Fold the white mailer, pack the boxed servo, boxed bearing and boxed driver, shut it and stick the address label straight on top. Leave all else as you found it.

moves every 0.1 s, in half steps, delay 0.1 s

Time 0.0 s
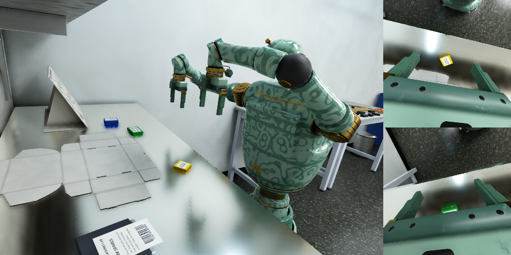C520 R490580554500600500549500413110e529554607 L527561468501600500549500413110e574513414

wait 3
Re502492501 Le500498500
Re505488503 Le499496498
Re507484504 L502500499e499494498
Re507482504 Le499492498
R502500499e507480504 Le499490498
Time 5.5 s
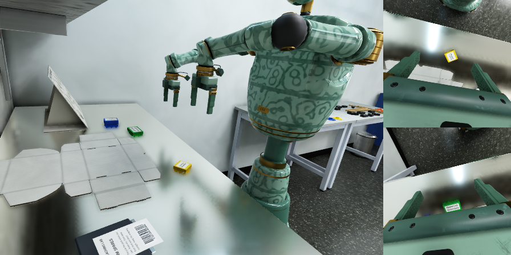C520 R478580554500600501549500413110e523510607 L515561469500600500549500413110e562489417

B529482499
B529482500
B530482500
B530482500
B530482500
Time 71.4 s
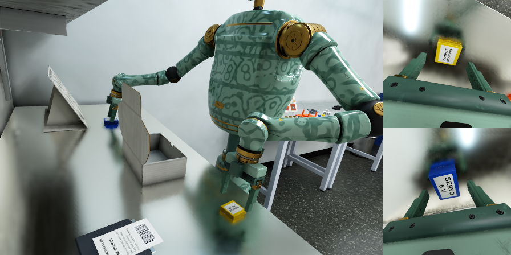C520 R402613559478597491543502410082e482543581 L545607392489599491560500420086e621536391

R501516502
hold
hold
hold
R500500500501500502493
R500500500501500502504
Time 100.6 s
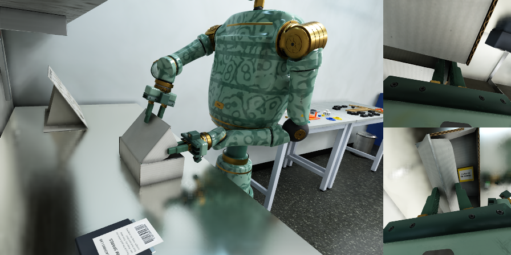C520 R471577457476596486583527549034e469533534 L491588429415507448553504415012e608568454

R501508502497500505500 L556498527499500498503
R506514505493500512500 L571494527
R513526509488502522500 L567486507503500495505
R518538511480502533500 L553472474506500492500
R520546513476500538500 L540460444507500488506
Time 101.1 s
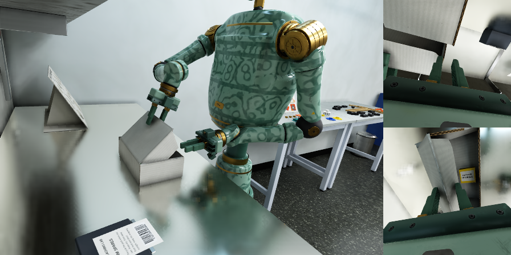C520 R473580458465592480579540547034e471536537 L505586433415511448553504415020e620564456

R519552513474500541500 L535452429508500485500e544482479
R515548510475500536500 L530452431509500487504e535486456
R512542507480500531500 L524460441507500490500e527488442
R510526505496500507504 L517474459504500493500
R515508508517498472500 L507488481
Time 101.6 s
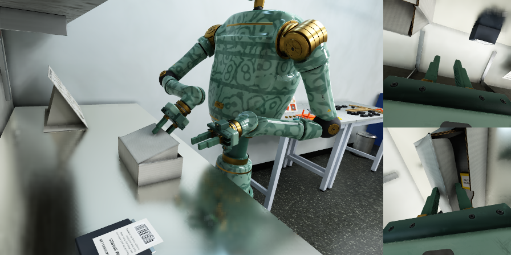C520 R477592460439571464560571536036e478546544 L514576417417523450553504415030e631559449

R515494508532498447508 L501496496
R515492508538498439500
R517494508535500442514 L500500500
R519496509529500450500
R519504509522500462507
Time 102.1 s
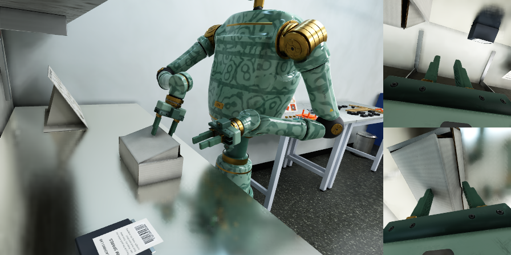C520 R481591462477596487583527550063e475542540 L514575415417524450553504415030e632559446

R518518511517500474500
R513528509511500482500
R508532506507500488500
R505532503504500493500
R502532501
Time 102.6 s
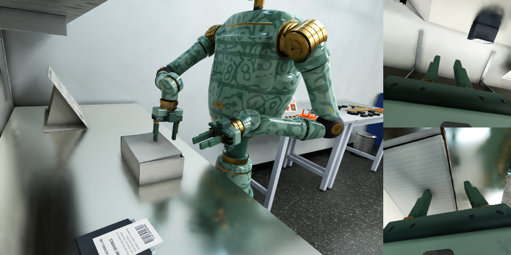C520 R485596464496600498585504552070e475541537 L514575415417524449553504415030e632559446

R502526501
hold
hold
hold
hold
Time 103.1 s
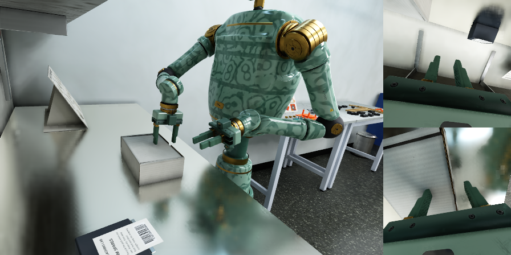C520 R485599464495600498585506552070e476543537 L514575416417524449553504415030e632559446

hold
L497500497
hold
hold
hold
R499484502499506496500 L492502471485502490500
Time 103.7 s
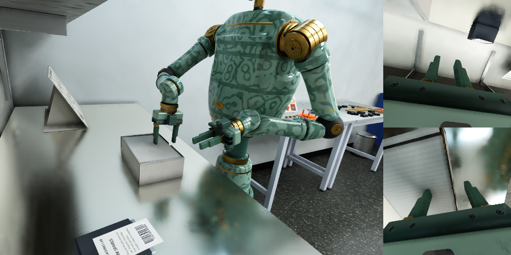C520 R485599464495600498585506552070e476543537 L514575415417524449553504415030e632559446

R493452504493516498500 L483504441465506479500
R477424500482534501500 L477504413447508470500
R466420499473550506500 L476504405440508466503
R456424500469562507500 L475504399437508462500e465486394
R451436502474570505488 L472504398435508463500e463478394
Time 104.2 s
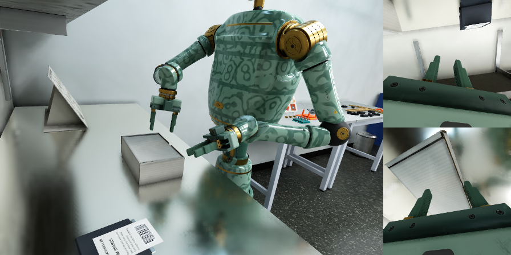C520 R480584464490598485596514525070e472539542 L509576397419522445544460419030e627559429

R444458500487576498500 L473504393434510461500e462474405
R441480499497578488486 L473506395437510462504e463470417
R443492498503578482500 L474504397437508462500e462468426
R444496500505578480490 L473504400435508463500e458470435
R444498500506580479500 L474508405437508464500e459472445
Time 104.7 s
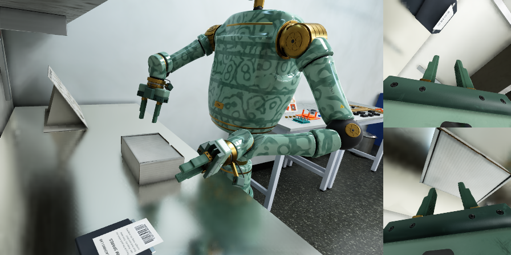C520 R465577464485598488590508457037e468534543 L502577370421516440515411457034e617552406

R444498500507578481493 L477516413445508468500
R452496500506568484500 L484528438462506476500
R462496499504556486500 L491538461476504482500
R479498500502530493500 L497528488490502493500
R494498502499512498500 L499512498
